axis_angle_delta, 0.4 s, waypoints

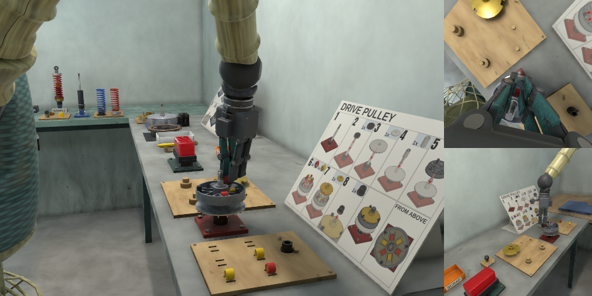R 581 -206 925, 3 17 -98, 33 -93 -15, 13. Camera 122 -948 1186, 49 84 -23, 87 -50 0

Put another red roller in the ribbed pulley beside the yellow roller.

position: 0.1 -0.6 -1.1; gripper: 0.8
